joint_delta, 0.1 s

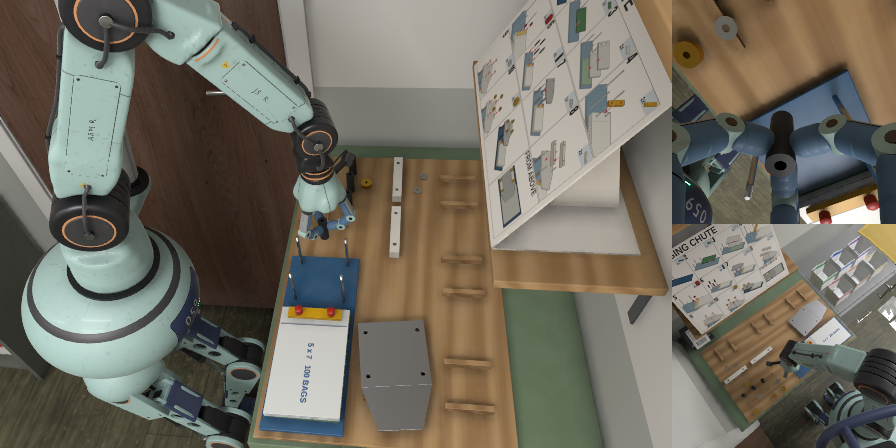R joints -18 11 128 -4 34 81, 334 114 102, 0 1 -100, 50 -87 -1, 12, tips 0 -16 132, 11 7 132, -12 7 132. Torso joints 271. Base. Camera 482 -573 932, -12 64 -76, 99 11 -6

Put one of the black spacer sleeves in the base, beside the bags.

R571429544512529419488t500504498i494497496m507496496 B500500500
